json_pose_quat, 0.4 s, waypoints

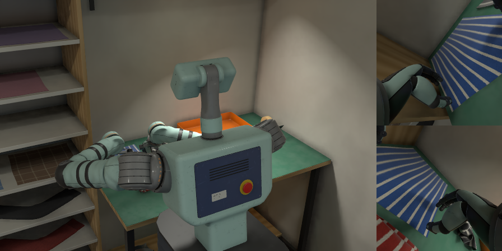R 620 -33 42, 2 -1 -100, 100 -6 2, 40, tips 13 13 104, 18 66 105, 4 66 105. L 621 169 40, 1 10 -99, -100 -6 -2, 40, tips 13 -13 104, 18 -66 106, 3 -65 105. Base. Camera -886 624 1013, 78 -44 -44, -48 -87 2
{"right": {"position": [0.620, -0.033, 0.042], "rotation": [0.008, 0.729, 0.685, 0.004], "gripper": 0.040, "thumb": [0.013, 0.013, 0.104], "index": [0.018, 0.066, 0.105], "middle": [0.004, 0.066, 0.105]}, "left": {"position": [0.621, 0.169, 0.040], "rotation": [0.042, -0.726, 0.686, 0.030], "gripper": 0.040, "thumb": [0.013, -0.013, 0.104], "index": [0.018, -0.066, 0.106], "middle": [0.003, -0.065, 0.105]}, "base": [0.000, 0.000, 0.000]}

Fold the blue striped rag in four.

{"right": {"position": [0.623, -0.034, 0.020], "rotation": [0.008, 0.729, 0.685, 0.005]}, "left": {"position": [0.625, 0.171, 0.019], "rotation": [0.043, -0.726, 0.686, 0.030]}}
